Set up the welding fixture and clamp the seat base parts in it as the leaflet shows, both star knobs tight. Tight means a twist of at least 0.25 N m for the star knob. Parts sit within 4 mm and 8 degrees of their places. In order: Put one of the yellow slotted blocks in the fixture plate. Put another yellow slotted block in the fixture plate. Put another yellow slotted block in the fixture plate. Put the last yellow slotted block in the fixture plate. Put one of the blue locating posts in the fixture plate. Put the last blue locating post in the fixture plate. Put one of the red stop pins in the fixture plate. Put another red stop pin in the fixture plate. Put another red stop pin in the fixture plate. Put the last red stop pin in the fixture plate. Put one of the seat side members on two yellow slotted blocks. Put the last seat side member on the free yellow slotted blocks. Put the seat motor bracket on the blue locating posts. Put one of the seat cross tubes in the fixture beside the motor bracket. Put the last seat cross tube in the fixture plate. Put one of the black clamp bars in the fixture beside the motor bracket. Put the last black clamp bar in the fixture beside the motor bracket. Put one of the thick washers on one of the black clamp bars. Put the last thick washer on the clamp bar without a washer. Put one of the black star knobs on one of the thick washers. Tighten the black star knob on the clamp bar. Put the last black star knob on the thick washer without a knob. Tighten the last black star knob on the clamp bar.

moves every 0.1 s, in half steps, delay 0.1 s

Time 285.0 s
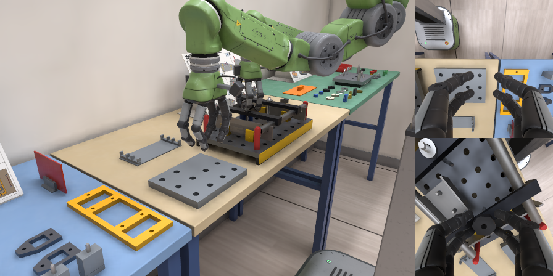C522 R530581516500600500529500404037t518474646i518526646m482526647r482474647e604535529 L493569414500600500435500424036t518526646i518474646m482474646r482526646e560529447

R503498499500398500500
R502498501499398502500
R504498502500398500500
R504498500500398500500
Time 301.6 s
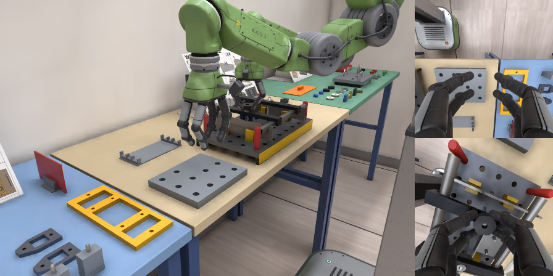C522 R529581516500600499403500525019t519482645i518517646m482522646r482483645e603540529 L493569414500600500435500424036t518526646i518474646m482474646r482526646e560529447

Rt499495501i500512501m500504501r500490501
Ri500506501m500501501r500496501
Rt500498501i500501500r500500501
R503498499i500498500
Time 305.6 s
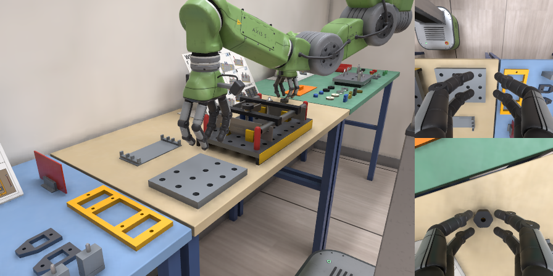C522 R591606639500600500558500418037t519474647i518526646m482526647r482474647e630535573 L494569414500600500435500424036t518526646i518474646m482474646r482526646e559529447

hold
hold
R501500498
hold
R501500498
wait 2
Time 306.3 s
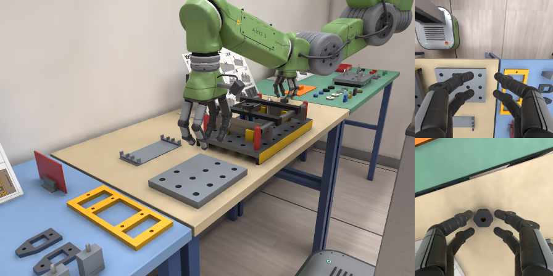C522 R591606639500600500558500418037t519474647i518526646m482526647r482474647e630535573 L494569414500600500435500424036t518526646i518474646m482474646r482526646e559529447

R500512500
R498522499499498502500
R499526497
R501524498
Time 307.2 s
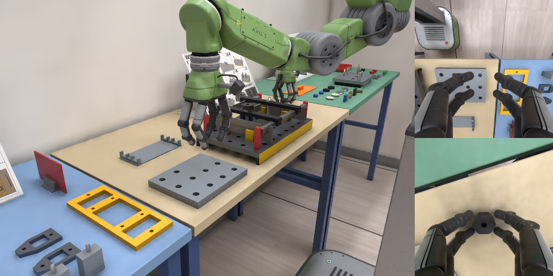C522 R590612639500600500559500419037t519474647i518526646m482526647r482474647e630536574 L494569414500600500435500424036t518526646i518474646m482474646r482526646e559529447

Rt500511500i500489500m500488500r500512500
Rt500512500i500488500m500488500r500512500
Rt500502500i500497500m500496499r500504499
Rt500506497i500490496m500489495r500511495
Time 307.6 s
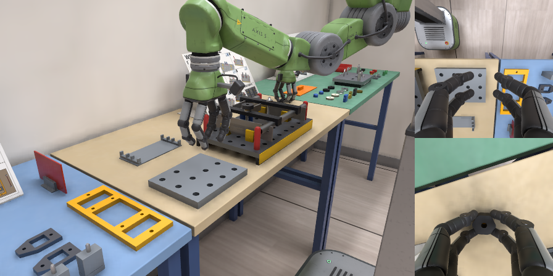C522 R590612639499600500559500419020t519483647i518519647m482518648r482483647e630536574 L494569414500600500435500424036t518526646i518474646m482474646r482526646e559529447

Rt500512494i500481492m500481491r500518491
hold
Ri500484494m500484494r500516494
R503498499
hold
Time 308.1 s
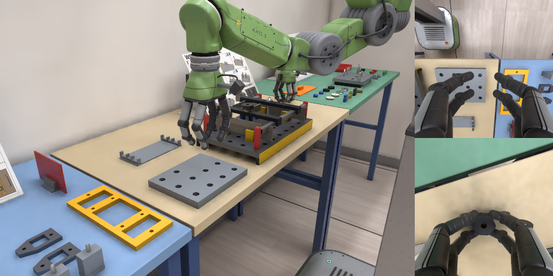C522 R590612639500600500559500419017t519484646i518517646m482515646r482485645e630536574 L494569414500600500435500424036t518526646i518474646m482474646r482526646e559529447

hold
R502482496500498500500
R500466491500492500500
R496462465500474500500
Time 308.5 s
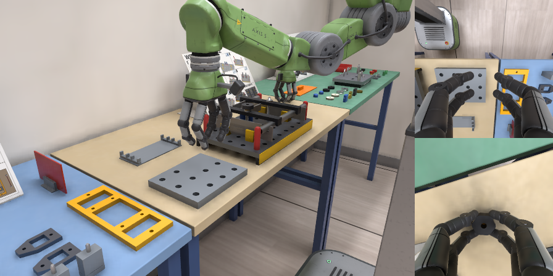C522 R590611639500600500559500419017t519484646i518517646m482515646r482485646e630536573 L494569414500600500435500424036t518526646i518474646m482474646r482526646e559529447

R491464437498456499500t499512495i500482492m500482492r500518492
R487466422500444500500t499514494i500480491m500480491r500521491
R485470417500438500500t499516493i500477489m500477489r500523489
R485472417498438499500
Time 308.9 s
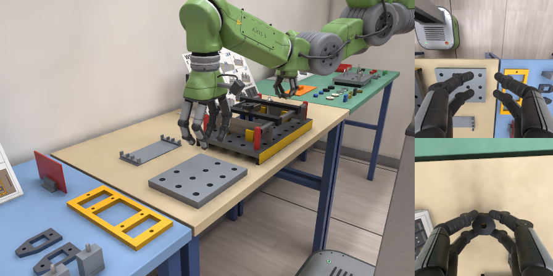C522 R588603628499600501580501440017t519484646i518516645m482515646r482485646e633536564 L494569414500600500435500424036t518526646i518474646m482474646r482526646e559529447

R482472418498438499500e516486455
R479474419498436499500i500478490m500478490
R479472419498436499500
R477472420498438499500
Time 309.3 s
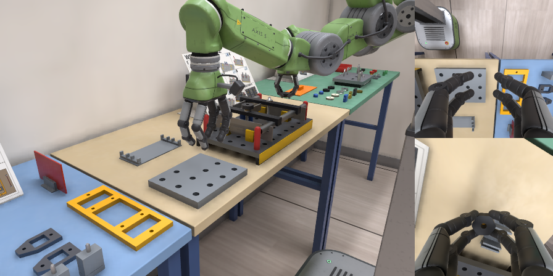C522 R584597609500600501599500483016t519484645i518516645m482515645r482485645e637535553 L493569414500600500435500424036t518526646i518474646m482474646r482526646e559529447

R475472419498438499500
R474472421498436499500
R472472422497436501500
R469472423497438501500
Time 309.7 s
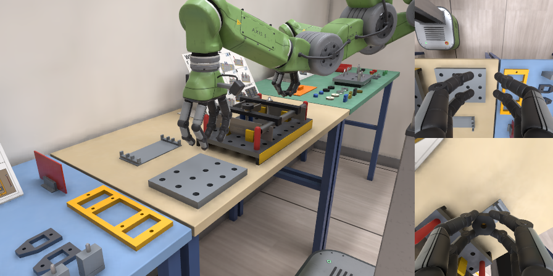C522 R578590592500600501595499530016t519484645i518516645m482515645r482485645e641532546 L493569414500600500435500424036t518526646i518474646m482474646r482526646e559529447

R466472424498438499500
R464472425498436499500
R464472425497438501500e488492492
R463470426497438501500e483496494
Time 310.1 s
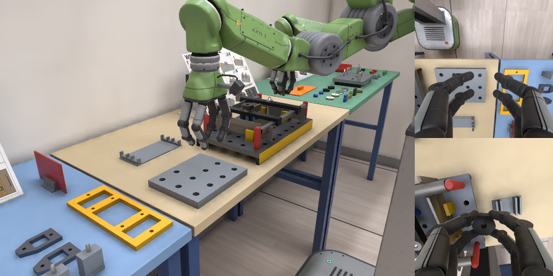C522 R571584575500600501571499571016t519484645i518516645m482515645r482485645e641529543 L493569414500600500435500424036t518526646i518474646m482474646r482526646e559529447

R460470427497438501500e476496496
R458472428498438499500e469492495
R457472430500438500500
R460474434499442502500
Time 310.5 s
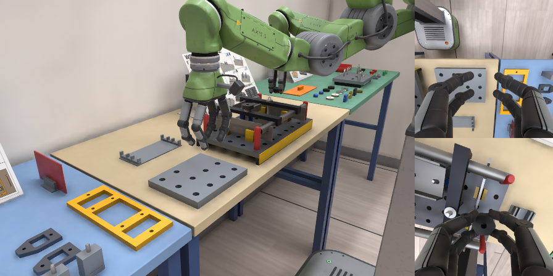C522 R561578558501600501530499595016t519484645i518516645m482515645r482485645e636527541 L493569414500600500435500424036t518526646i518474646m482474646r482526646e559529447

R465480441497450501500
R478496462497466501500
R489514480497482501500
R499518493t499513495i501481492m501482493r501518493
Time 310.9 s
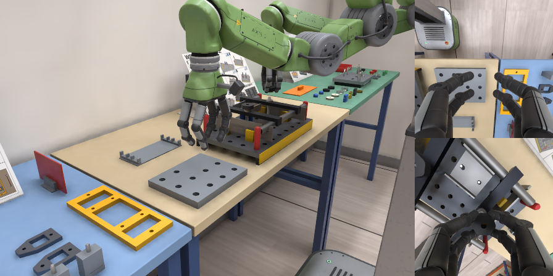C522 R553575546500600501493499600016t519484645i518516645m482515645r482485645e629524540 L493569414500600500435500424036t518526646i518474646m482474646r482526646e559529447

R502510501499498502500t499510496i501485494m501486495r501514495
R504504502
Rm501485494
Ri501485494m501485494r501515494
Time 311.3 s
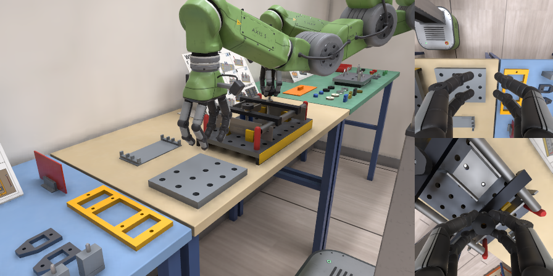C522 R553578545500600500490500599016t519484646i518516645m482515646r482485646e629526539 L493569414500600500435500424036t518526646i518474646m482474646r482526646e559529447

hold
hold
R504504502
R504510502
R504514502
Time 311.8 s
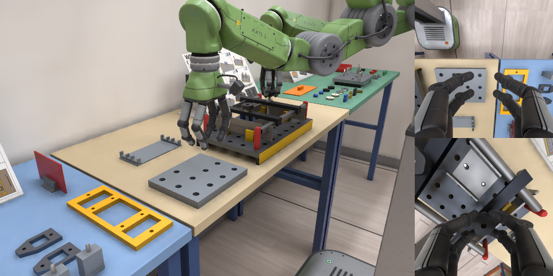C522 R553578545500600500490500599016t519484646i518516645m482515646r482485646e629526539 L493569414500600500435500424036t518526646i518474646m482474646r482526646e559529447

R504514502
R504510500
Rt499512495i501484493m501484493r501516493
Rt499513494i501481492m501481492r501519492
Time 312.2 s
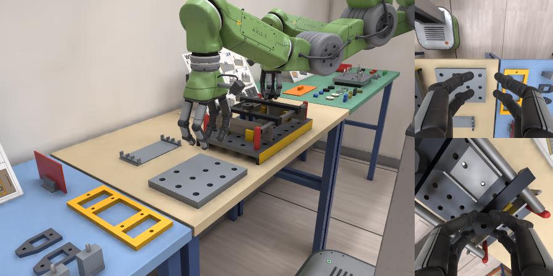C522 R553580545500600500490500600016t519484645i518516645m482515646r482485646e630527539 L494569414500600500435500424036t518526646i518474646m482474646r482526646e559529447

Rt499515493i501478490m501479490r501521490
R503504499498508499500t499516493i501477490m501478490r501522490
R503504499498542499500i501477490m501478490r501522490
R503504499500580500500i501477490m501478490r501521491
R503504499500598500500
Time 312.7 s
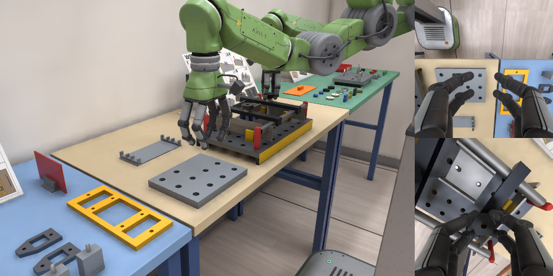C522 R553580545500600499512501599016t519485645i518516645m482515645r482486645e629528540 L494569414500600500435500424036t518526646i518474646m482474646r482526646e559529447

R503504499498602499500
R504504502498604499500
R504504502501602498500
R504504500501602498500
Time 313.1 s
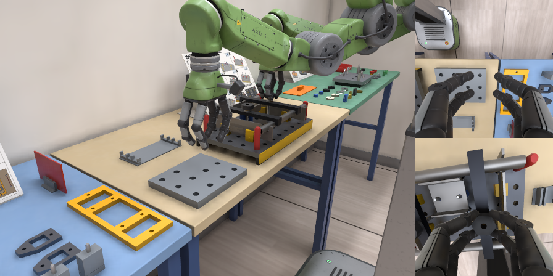C522 R553580545499600499578501563015t519485645i518516645m482515645r482485645e629531540 L493569414500600500435500424036t518526646i518474646m482474646r482526646e559529447

R504504502498602499500
R504504502498604499500
R504504500501602498500
R504504500501602498500
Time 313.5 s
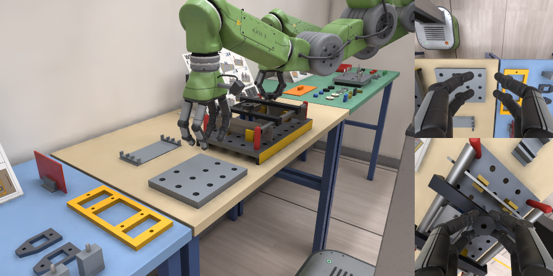C522 R553580545499600499600501492015t519485645i518516645m482515645r482485645e628535540 L493569414500600500435500424036t518526646i518474646m482474646r482526646e559529447

R504504502498602499500
R504504500498602499500
R504504500499604497500
R504504500499602497500
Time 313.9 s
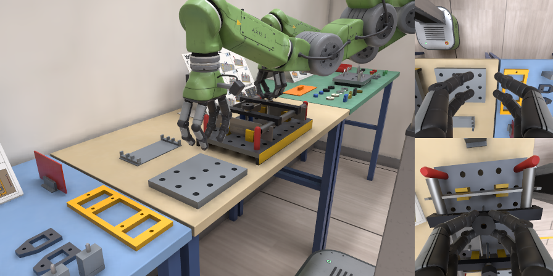C522 R553581545499600500566500425015t519484645i518516645m482515645r482485645e628538540 L493569414500600500435500424036t518526646i518474646m482474646r482526646e559529447

R504504500498602499500
R506504501500602500500
R506504501499602497500e498504499
R504504500499602497500
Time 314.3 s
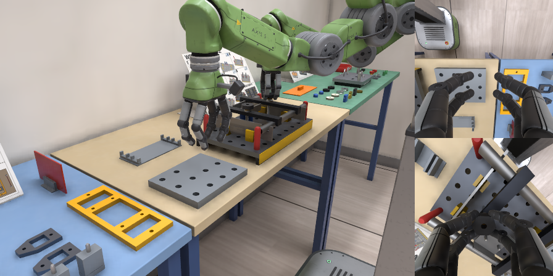C522 R553581545499600500495500400015t519485645i518516645m482515645r482485645e627542540 L493569414500600500435500424036t518526646i518474646m482474646r482526646e559529447

R504504500498602499500e500502500
R504504500500602500500
R505504498500602500500e500502500
R505504498498602499500
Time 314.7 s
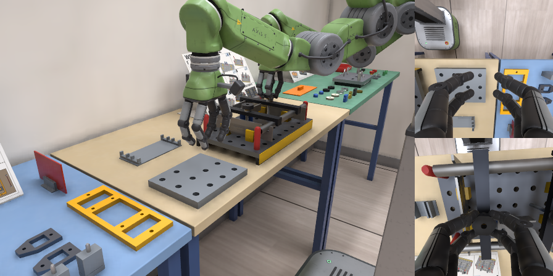C522 R553581545500600500427500432015t519485645i518516645m482515645r482485645e626542540 L494569414500600500435500424036t518526646i518474646m482474646r482526646e559529447

R505504498498602499500e502500501
R505504498498604499500
R505504498498602499500e500500500
R505504498498602499500
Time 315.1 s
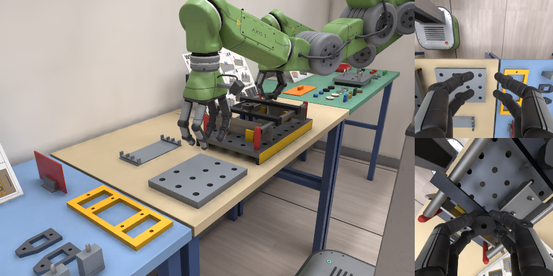C522 R553581545499600499400499502015t519485645i518516645m482515645r482485645e626542540 L493569414500600500435500424036t518526646i518474646m482474646r482526646e559529447

R505504498501602498500
R503504499501602498500i501477489m501478490r501521490
R503504499498596499500i501477489m501478490r501521490
R504504500498560499500i501478489m501478490r501521490
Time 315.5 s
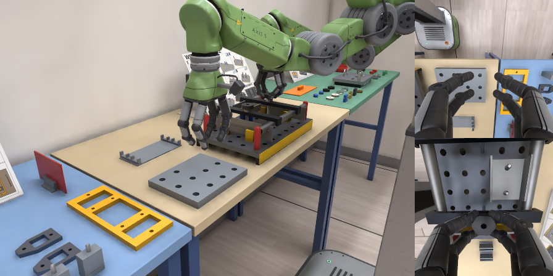C522 R553581545500600500429500570015t519485645i518516645m482515645r482485645e626544540 L494569414500600500435500424036t518526646i518474646m482474646r482526646e559529447

R503504499500522500500i501478490m501478490r501521491
Ri501478490m501478490r501521491
Ri501478490m501478490r501521491
R503502499t499512495i501483493m501483493r501516493
R503496499t500504498i500494498m500494498r500506498
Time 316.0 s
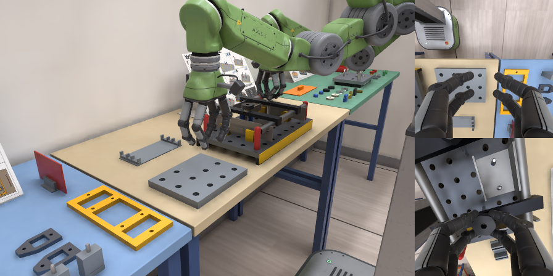C522 R553581545500600500443500582015t519485645i518516645m482515645r482485645e625545540 L494569414500600500435500424036t518526646i518474646m482474646r482526646e559529447

R503492499500492500500t500499500i500501500m500501500r500499500
R503492499502456501500t500499500m500501500r500499500
R503492499502418501500t500498500i500501500m500502500r500499500e505480498
R505494498500402500500t500498500i500501500m500502500r500499500e507472499
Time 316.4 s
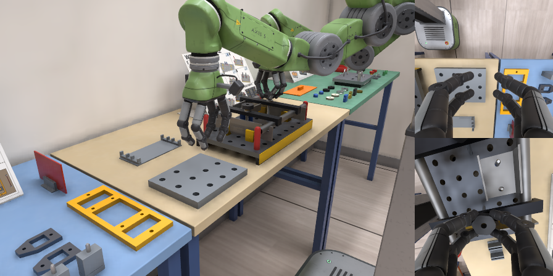C522 R553580545500600500431500573019t520483645i518518646m482517646r482483646e626544540 L493569414500600500435500424036t518526646i518474646m482474646r482526646e559529447

R505496498500400500500t499494500i500505500m500507500r500494500
R503498499500398500500t499492501i500507500m500509500r500492500
R503500499498396499500t499494501i500507500m500509500
R502500501498398499500i500504500
